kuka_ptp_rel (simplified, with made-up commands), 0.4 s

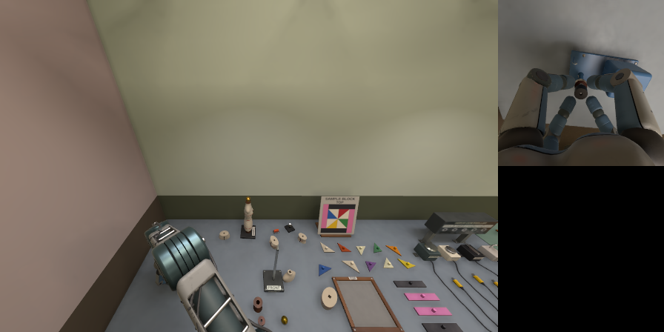R joints -81 28 53 77 0 50 173, 367 544 92, 0 0 -100, -49 -87 0, 33, tips 0 -26 156, 26 0 156, 0 26 156, -26 0 156. Torso joints 573. Base. Camera 29 175 868, 85 11 -51, 13 -99 0

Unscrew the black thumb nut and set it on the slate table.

SET_thumb({thumb_x 0.0, thumb_y 4.5, thumb_z 0.4})
SET_index({index_x -4.9, index_y 0.0, index_z 0.3})
SET_middle({middle_x 0.0, middle_y -5.1, middle_z 0.6})
SET_ring({ring_x 4.8, ring_y 0.0, ring_z 0.5})
